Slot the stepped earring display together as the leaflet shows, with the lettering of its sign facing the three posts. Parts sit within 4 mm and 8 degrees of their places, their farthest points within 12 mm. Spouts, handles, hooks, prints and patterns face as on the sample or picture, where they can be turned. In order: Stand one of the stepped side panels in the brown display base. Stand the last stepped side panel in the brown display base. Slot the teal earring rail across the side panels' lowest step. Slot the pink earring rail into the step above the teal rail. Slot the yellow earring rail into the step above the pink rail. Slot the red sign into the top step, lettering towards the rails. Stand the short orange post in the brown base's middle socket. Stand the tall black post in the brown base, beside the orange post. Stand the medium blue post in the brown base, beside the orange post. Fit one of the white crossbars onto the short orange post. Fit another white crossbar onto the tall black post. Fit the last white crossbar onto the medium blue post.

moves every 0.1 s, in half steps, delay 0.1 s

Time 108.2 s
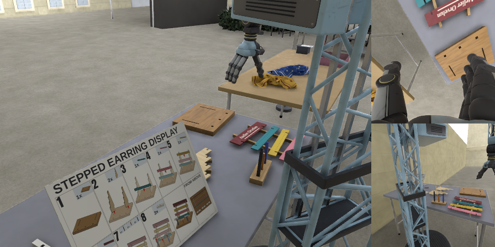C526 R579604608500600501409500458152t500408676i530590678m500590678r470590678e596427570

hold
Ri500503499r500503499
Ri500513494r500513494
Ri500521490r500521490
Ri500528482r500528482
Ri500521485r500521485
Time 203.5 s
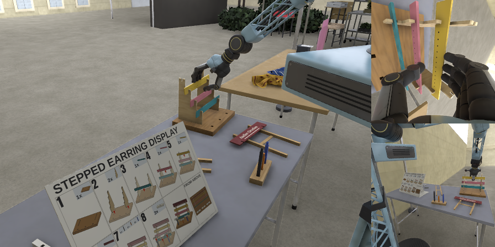C526 R524614602444576532434435537040t500468676i530531678m500531678r470531678e632486526

R500512498498500496500
Rm500494499r500494499
hold
R502514498i500495499
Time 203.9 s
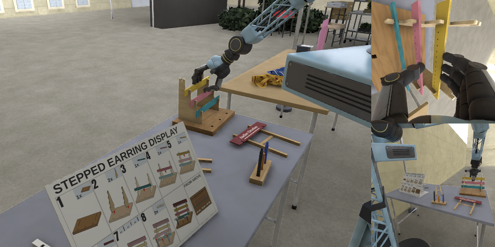C526 R524614602444576532434435537039t500468676i530530678m500530678r470530678e631485526

hold
hold
R504492496498500498500m500494500
R512474490t500498500i500498500m500497500r500498500
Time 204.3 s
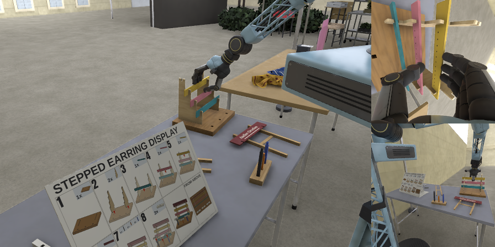C526 R524614602444576532434435537038t500468676i530529678m500530678r470530678e632484526

R532474476494502492500t500494500i500504500m500503500r500504500
R554488458488504484500t500491500i500512500m500512500r500511500
R570518442482506476500t500489500i500514500m500515500r500514500
R580542433478506470500t500492500
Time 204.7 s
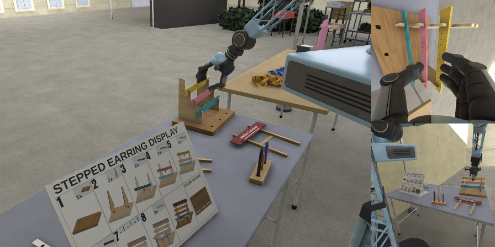C526 R533611595450582529430443542047t500462676i530534678m500533678r470533678e630471523

R582554431478506470500
R582556431478506470500
R582558433478506470500
R580560433478506468500
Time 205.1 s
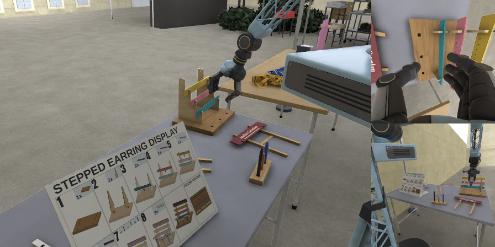C526 R551622581470594517423466553062t500456676i530541677m500541678r470541678e624466522

R582560431480508468500e456504502
R580558431480508468500
R576556435482506470500
R568554444484506472500
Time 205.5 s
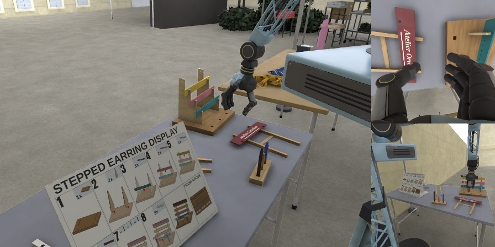C526 R569635566492600504421491561062t500456676i530541677m500541678r470541678e616467523

R550544456488504478500
R534532470492504486500
R518516484496502492500
R506506494
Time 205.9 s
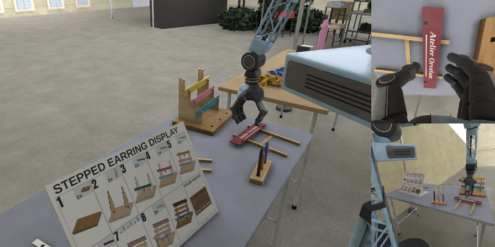C526 R579643558504600496423506564062t500456676i530541677m500541678r470541678e610471523

hold
hold
hold
R500518500
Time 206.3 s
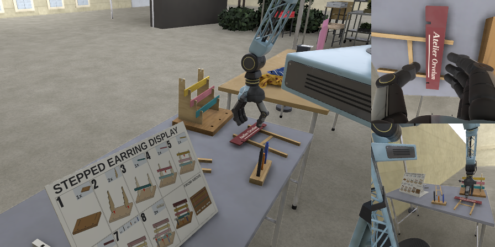C526 R579643558505600496423507563062t500456676i530541677m500541678r470542678e610471523

R500536498498500500500
R500546498
R500544500t500502500i500499500m500499500r500499500
R500538498t500505500i500496500m500495500r500496500
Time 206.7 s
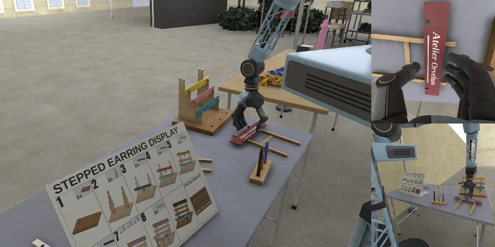C526 R579652557505600495423508563062t500456676i530541677m500541678r470541678e609479525

R500528500
R500514500t500505500i500496500r500496500
R500504500t500505500i500496500m500495500r500496500
Rt500505500i500496500r500496500
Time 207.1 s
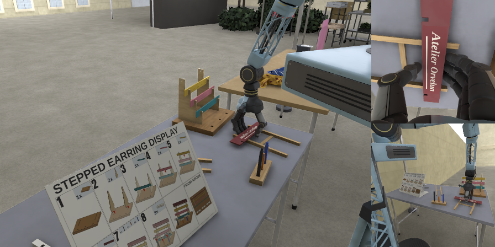C526 R579656557505600495423507563052t500461676i530537678m500537678r470537678e608482526

Rt500505500i500496500m500495500r500496500
Rt500501500i500501500m500500501r500501500
Rt500509498i500497500m500496499r500497500
Rt500518495i500493499m500492498r500492499
Rt500524493i500488498m500487497r500488498
R500496500
R500478500t500523493i500487497m500486497r500487497
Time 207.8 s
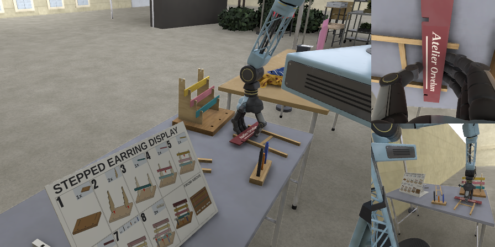C526 R579656557505600495423507563047t500465676i530535678m500535678r470535678e608482526

R494456504502498502500
R476436520510498512500e522442488
R454426536520496524500e526436486
R442424546526494530500e522436484
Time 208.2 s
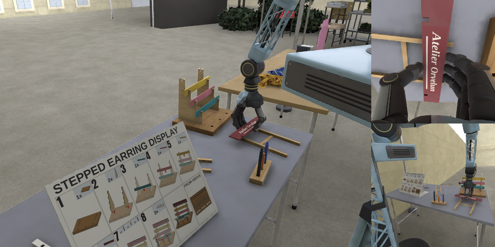C526 R575646560499600501422499562047t500465676i530535678m500535678r470535678e611471523

R432424552528494532500e514442482
R428426555530492534500e502450482
R430428556532492536500
R430428556532492536500
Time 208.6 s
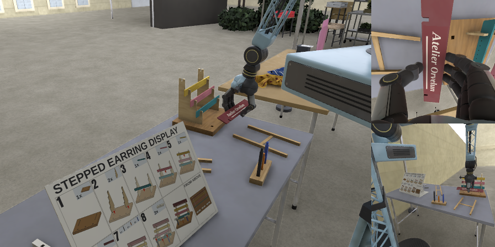C526 R560629572475595521422468554047t500465676i530535678m500535678r470535678e611459519

R430430556532492536500
R428430557530490536500
R428430559528490536500
R430430560526492538500e534520510
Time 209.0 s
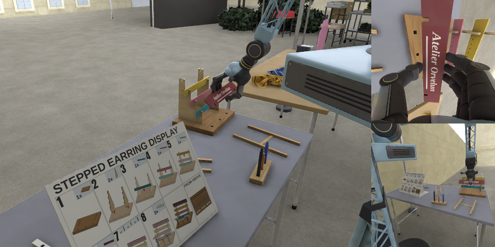C526 R544613584451578538431438539047t500465676i530535678m500535678r470535678e613457519

R428432561524492542500e540534516
R424436561522492544500e546554522
R426442563520492546500
R432450560516494546500
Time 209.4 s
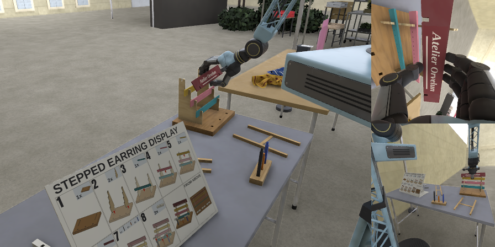C526 R527598597429553546451416523047t500465676i530535678m500535678r470535678e622466522

R438460552514496542500
R452480538510498530500
R466496524506500518500
R478506516
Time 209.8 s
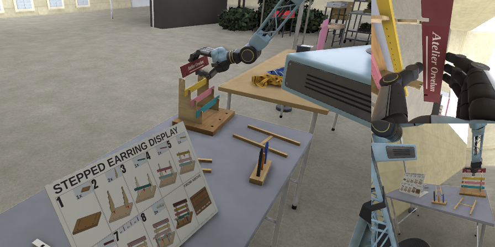C526 R515590607417530547473405514047t500465676i530535678m500535678r470535678e624480526

R486512508500500504500
R492510504500500502500
hold
hold
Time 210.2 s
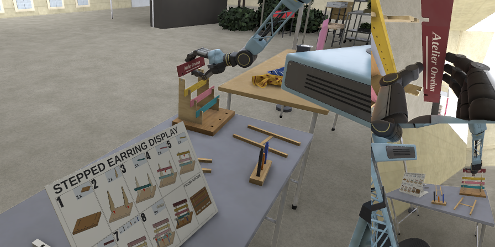C526 R512592609416528547476404514047t500465676i530535678m500535678r470535678e622483527

hold
hold
R500510500
R500520500500498500500
